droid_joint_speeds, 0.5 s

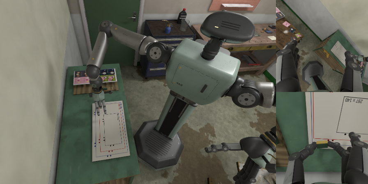R joints 31 95 -55 119 -66 -7 63, 330 -484 922, 2 1 -100, 63 78 2, 25, tips 0 -22 144, 23 79 145, 0 21 146, -23 82 144. L joints 14 117 21 141 -47 20 -105, 448 227 1311, 57 -37 -73, -14 -92 36, 126, tips 0 76 145, 23 -74 147, 0 -74 147, -23 -74 147. Torso joints 819. Base. Camera 739 -5 1848, -56 -27 -78, -53 84 10

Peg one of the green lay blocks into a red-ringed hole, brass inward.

[0.04, -0.31, 0.07, -0.24, -0.17, -0.11, 0.20, 0.92, 0.000, 0.000, 0.000, 0.000, 0.000, 0.000, 0.000, 0.000, 0.000, 0.000, 0.000, 0.000, 0.01, 0.00, 0.00, 0.01, -0.01, 0.00, 0.00, 0.00, 0.000, 0.000, 0.000, 0.000, 0.000, 0.000, 0.000, 0.000, 0.000, 0.000, 0.000, 0.000, 0.000, 0.000, 0.000, 0.000]
